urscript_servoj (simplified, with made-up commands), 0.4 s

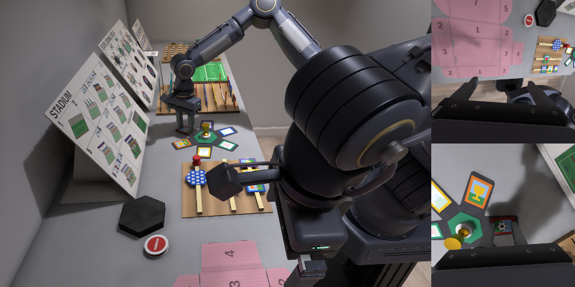R joints 26 43 26 85 -44 61 -37, 530 -298 15, 0 0 -100, 81 -58 0, 35. L joints 20 5 0 84 -5 89 -21, 383 371 254, 0 -26 -97, 0 -97 26, 110. Torso joints 443. Base. Camera 491 612 567, -6 -82 -57, -100 7 1
right: servoj([0.4485, 0.7560, 0.4503, 1.4754, -0.7641, 1.0633, -0.6436])
right: rq_move(173)
left: servoj([0.3541, 0.0935, -0.0015, 1.4738, -0.0807, 1.5468, -0.3600])
left: rq_move(0)
set_torso([0.443])
set_base([0.000, 0.000, 0.0000])

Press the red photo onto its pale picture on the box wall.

right: servoj([0.4422, 0.7311, 0.4587, 1.4687, -0.7455, 1.0939, -0.6535])
left: servoj([0.3540, 0.0937, -0.0014, 1.4727, -0.0807, 1.5479, -0.3599])
